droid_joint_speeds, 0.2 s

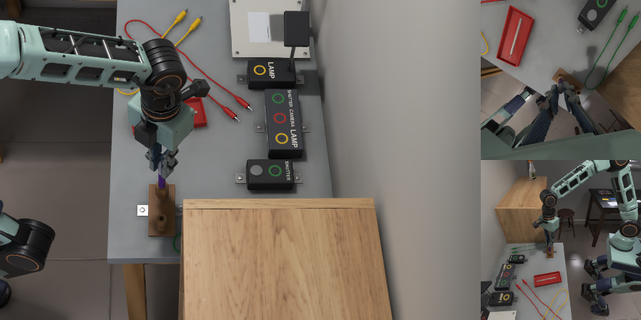R joints 14 27 44 101 -21 60 147, 478 160 118, 0 0 -100, 94 -34 0, 13. Torso joints 240. Camera 719 -549 1356, -7 52 -85, 96 27 8

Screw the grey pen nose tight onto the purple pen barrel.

[0.01, -0.02, 0.01, 0.02, 0.01, -0.01, 0.00, 0.78, 0.000]
